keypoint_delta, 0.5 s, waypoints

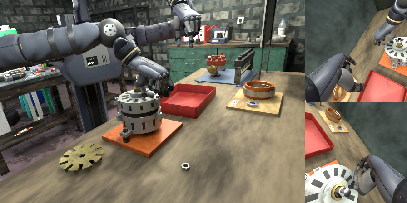R -6 206 526, -1 100 0, 99 1 -16, 5, tips 18 32 106, 18 61 108, 7 45 62, -10 43 56, -22 42 51. L 108 72 709, 0 100 0, -40 0 92, 45, tips 15 -6 125, 15 -87 125, 6 -44 74, -10 -40 66, -21 -39 60. Camera 345, -3 37 93, 100 9 0

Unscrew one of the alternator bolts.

R498500501517499522486499483t500499500i499501499m500499508r500498507l501498505 L501500500t500500500i500500500m500500500r500499500l501500500
